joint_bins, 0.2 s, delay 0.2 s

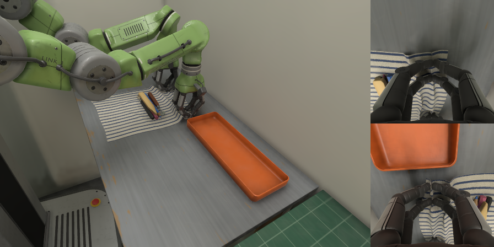R joints -23 10 38 52 136 124 -25, 528 -5 12, 1 0 -100, -100 -10 -1, 0, tips 18 -9 144, 18 6 143, -18 7 144, -18 -7 144. L joints -3 2 30 76 128 138 -44, 508 177 12, 0 0 -100, 100 10 0, 0, tips 18 7 144, 18 -4 142, -18 -5 142, -18 5 143. Torso joints 710. Base. Camera 256 -576 448, 34 71 -61, 92 -37 7

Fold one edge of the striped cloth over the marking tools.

127 119 142 133 118 144 119 0 128 128 128 128 128 128 128 128 128 128 128 128 128 119 142 132 115 145 116 0 128 128 128 128 128 128 128 128 128 128 128 128 128 128 128 128
